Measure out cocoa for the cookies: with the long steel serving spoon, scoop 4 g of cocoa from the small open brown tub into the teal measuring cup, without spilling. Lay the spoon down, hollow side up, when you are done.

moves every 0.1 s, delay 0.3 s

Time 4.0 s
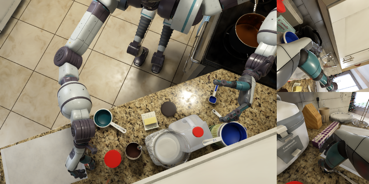C577 R439756209531583454417500445024t521535653i533580655m509580654e406757352 L580690284403484480481490598119t521514652i530370654m506370654e673674421

R503519493503501502500e506489496
R501514496502501502500
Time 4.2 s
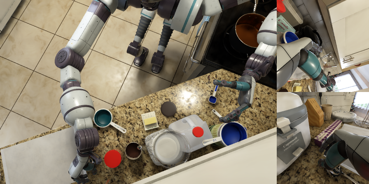C577 R441761204528587459416500445024t521535653i533580655m509580654e411750347 L581690284403484480481490598119t521514652i530370654m506370654e673674421

R501506498
R500502499
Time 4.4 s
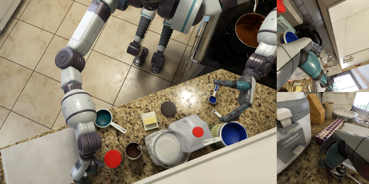C577 R441766202526588461416500446024t521535653i533580655m509580654e413746345 L581690284403484480481490598119t521514652i530370654m506370654e673674421

hold
Rm500501500
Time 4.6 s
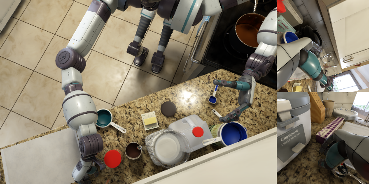C577 R442768201524589462416500446024t521535653i533580655m509580654e414745344 L581690284403484480481490598119t521514652i530370654m506370654e673674421

hold
Rm501501501
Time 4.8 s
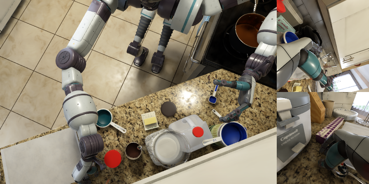C577 R442768201524589461416500446024t521535653i533580655m509580654e415745344 L581690284403484480481490598119t521514652i530370654m506370654e673674421

hold
R501500500
R502498500
R502497501m500501500
R502496503
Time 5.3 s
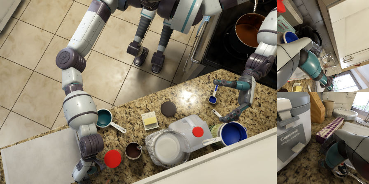C577 R442768201524589461416500446024t521535653i533580655m510580655e415745344 L581690284403484480481490598119t521514652i530370654m506370654e673674421

R501498505
R501499506
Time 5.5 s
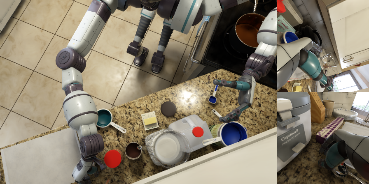C577 R442768201524589461416500446025t521535653i533580655m510580655e415745344 L581690284403484480481490598119t521514652i530370654m506370654e673674421

R500502506
R500503504
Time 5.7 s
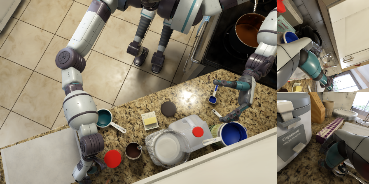C577 R442767202524589461416500446025t521535653i533580655m510581655e414744344 L581690284403484480481490598119t521514652i530370654m506370654e673674421

R500504503
R500504501
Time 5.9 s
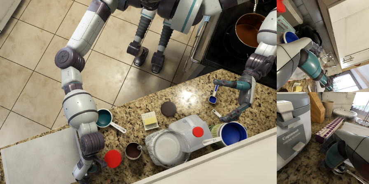C577 R443767203524589461416500446025t521535653i533580655m510581655e413745345 L581690284403484480481490598119t521514652i530370654m506370654e673674421

R500504500
R500500500m499500500
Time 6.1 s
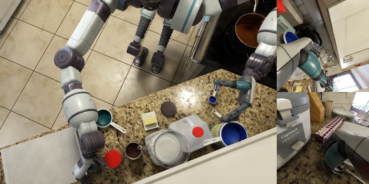C577 R442768204524589461416500446025t521535653i533580655m510581655e412745345 L581690284403484480481490598119t521514652i530370654m506370654e673674421

Rm499500500
hold
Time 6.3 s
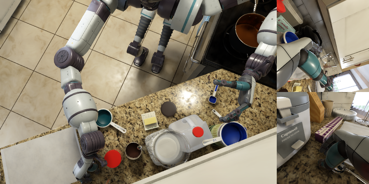C577 R442769204524589461416500446025t521535653i533580655m510580654e412746346 L581690284403484480481490598119t521514652i530370654m506370654e673674421

hold
hold
